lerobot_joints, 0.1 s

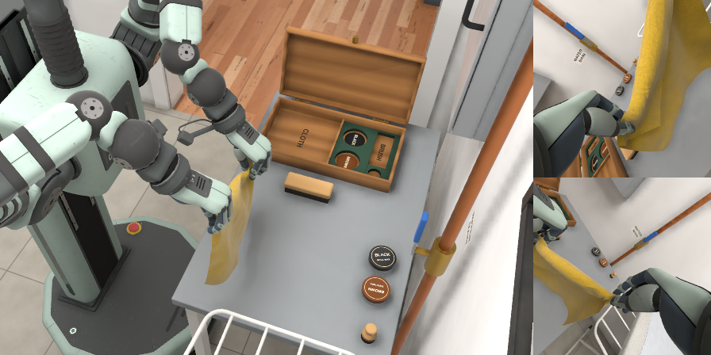R joints 162 45 64 126 69 -21 -19, 408 -170 279, 0 0 -100, 98 19 0, 0, tips 14 38 105, 18 50 105, 3 40 105, -11 40 103. L joints 158 7 57 127 45 -7 18, 405 15 176, 0 1 -100, -99 15 1, 0, tips 11 -31 106, 17 -42 106, 3 -40 106, -11 -39 102. Torso joints 590. Base. Camera 659 -640 1049, -20 59 -78, 94 33 1
{"right_j1.pos": 161.5, "right_j2.pos": 45.0, "right_j3.pos": 64.3, "right_j4.pos": 125.5, "right_j5.pos": 69.1, "right_j6.pos": -20.7, "right_j7.pos": -19.2, "right_grip.pos": 0, "right_thumb_x.pos": 14.0, "right_thumb_y.pos": 37.8, "right_thumb_z.pos": 104.9, "right_index_x.pos": 18.2, "right_index_y.pos": 50.2, "right_index_z.pos": 105.2, "right_middle_x.pos": 3.4, "right_middle_y.pos": 39.6, "right_middle_z.pos": 104.5, "right_ring_x.pos": -10.9, "right_ring_y.pos": 40.4, "right_ring_z.pos": 102.6, "left_j1.pos": 158.1, "left_j2.pos": 6.8, "left_j3.pos": 56.6, "left_j4.pos": 127.3, "left_j5.pos": 44.8, "left_j6.pos": -7.2, "left_j7.pos": 17.7, "left_grip.pos": 0, "left_thumb_x.pos": 11.4, "left_thumb_y.pos": -31.3, "left_thumb_z.pos": 106.1, "left_index_x.pos": 16.8, "left_index_y.pos": -42.5, "left_index_z.pos": 105.6, "left_middle_x.pos": 2.9, "left_middle_y.pos": -40.1, "left_middle_z.pos": 106.3, "left_ring_x.pos": -10.8, "left_ring_y.pos": -38.6, "left_ring_z.pos": 102.0, "t1.pos": 589.9, "forward.pos": 0.0, "left.pos": 0.0, "turn_left.pos": 0.0}

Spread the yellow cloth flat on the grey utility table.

{"right_j1.pos": 161.5, "right_j2.pos": 45.0, "right_j3.pos": 64.3, "right_j4.pos": 125.4, "right_j5.pos": 69.1, "right_j6.pos": -20.8, "right_j7.pos": -19.2, "right_grip.pos": 0, "right_thumb_x.pos": 14.1, "right_thumb_y.pos": 49.1, "right_thumb_z.pos": 100.8, "right_index_x.pos": 17.6, "right_index_y.pos": 43.6, "right_index_z.pos": 103.1, "right_middle_x.pos": 3.9, "right_middle_y.pos": 38.8, "right_middle_z.pos": 104.0, "right_ring_x.pos": -10.9, "right_ring_y.pos": 40.4, "right_ring_z.pos": 102.6, "left_j1.pos": 158.1, "left_j2.pos": 6.8, "left_j3.pos": 56.5, "left_j4.pos": 127.1, "left_j5.pos": 44.8, "left_j6.pos": -7.4, "left_j7.pos": 17.5, "left_grip.pos": 0, "left_thumb_x.pos": 13.9, "left_thumb_y.pos": -47.8, "left_thumb_z.pos": 100.9, "left_index_x.pos": 16.9, "left_index_y.pos": -32.7, "left_index_z.pos": 101.7, "left_middle_x.pos": 3.7, "left_middle_y.pos": -34.9, "left_middle_z.pos": 103.7, "left_ring_x.pos": -10.8, "left_ring_y.pos": -38.9, "left_ring_z.pos": 102.2, "t1.pos": 589.9, "forward.pos": 0.0, "left.pos": 0.0, "turn_left.pos": 0.0}
